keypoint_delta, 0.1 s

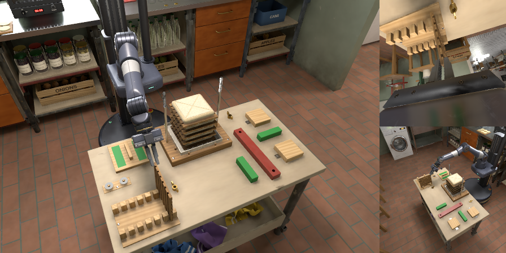R -124 861 681, 29 71 -64, 91 0 42, 10. Base. Camera 1055, 1 70 71, 100 -1 0

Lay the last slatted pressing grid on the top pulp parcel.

R499468510508497501492497493 B500500500
